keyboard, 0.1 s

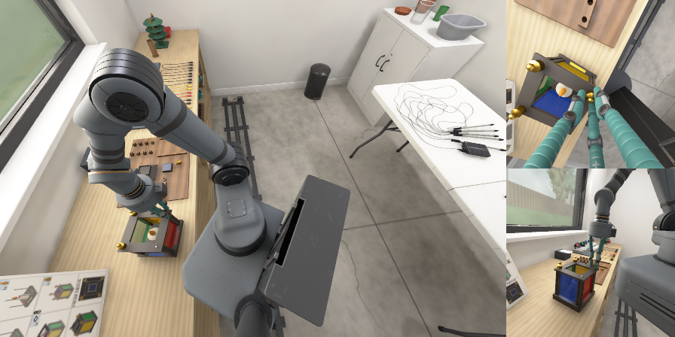R -331 663 220, 0 100 -1, 28 1 96, 21. Base. Camera 837, 0 85 53, 100 0 0

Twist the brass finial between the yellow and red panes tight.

> e1 x21
